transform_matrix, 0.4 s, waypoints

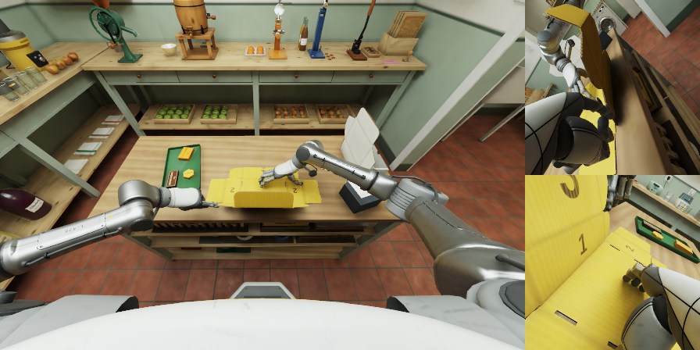R 582 -87 795, -12 -1 -99, 1 100 -1, 104, tips 6 -40 114, 25 143 112, 7 145 110, -11 143 108. L 452 250 853, 28 -3 -96, -23 97 -9, 0, tips 27 -86 102, 31 -118 131, 6 -44 71, -11 -40 63. Base. Head 0 52. Camera 127 2 1476, 61 0 -79, 0 -100 0
right matrix: -0.993 0.010 -0.116 0.582 0.011 1.000 -0.013 -0.087 0.116 -0.014 -0.993 0.795; gripper: 0.104; thumb: 0.006 -0.040 0.114; index: 0.025 0.143 0.112; middle: 0.007 0.145 0.110; ring: -0.011 0.143 0.108
left matrix: -0.932 -0.226 0.282 0.452 -0.243 0.970 -0.026 0.250 -0.268 -0.092 -0.959 0.853; gripper: 0.000; thumb: 0.027 -0.086 0.102; index: 0.031 -0.118 0.131; middle: 0.006 -0.044 0.071; ring: -0.011 -0.040 0.063
base: 0.000 0.000 0.000
head: 0.001 0.909

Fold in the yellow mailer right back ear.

right matrix: -0.990 0.000 -0.140 0.577 0.011 0.997 -0.077 -0.092 0.140 -0.078 -0.987 0.781; thumb: 0.006 -0.037 0.117; middle: 0.008 0.117 0.123; ring: -0.012 0.143 0.109
left matrix: -0.928 -0.118 0.355 0.458 -0.128 0.992 -0.005 0.222 -0.351 -0.050 -0.935 0.824; thumb: 0.028 -0.085 0.102; middle: 0.006 -0.044 0.069; ring: -0.010 -0.040 0.063
head: 0.000 0.906
